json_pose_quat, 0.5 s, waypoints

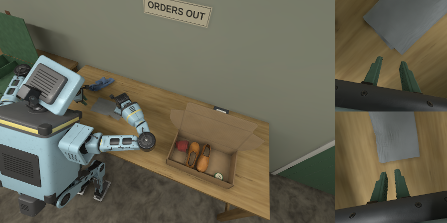R 416 -281 113, 20 29 -94, 98 -10 18, 16. L 438 30 86, 19 -8 -98, -87 -48 -13, 36. Base. Camera -200 -740 1071, 60 11 -79, 26 -96 6
{"right": {"position": [0.416, -0.281, 0.113], "rotation": [0.040, -0.721, -0.669, -0.175], "gripper": 0.016}, "left": {"position": [0.438, 0.030, 0.086], "rotation": [0.013, -0.853, 0.511, -0.103], "gripper": 0.036}, "base": [0.000, 0.000, 0.000]}

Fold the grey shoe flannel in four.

{"left": {"position": [0.431, 0.005, 0.065], "rotation": [0.004, -0.968, 0.250, -0.020]}}
